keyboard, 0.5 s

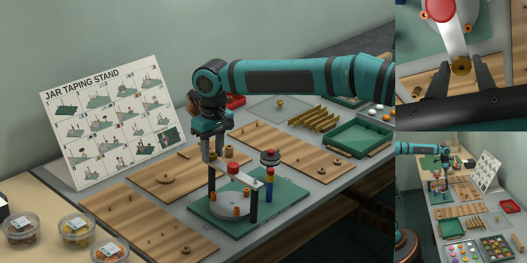R 38 860 1443, 0 100 0, -77 0 -64, 37. Base. Camera 997, 0 48 88, 100 0 0

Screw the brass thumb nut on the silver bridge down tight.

> f1 q60
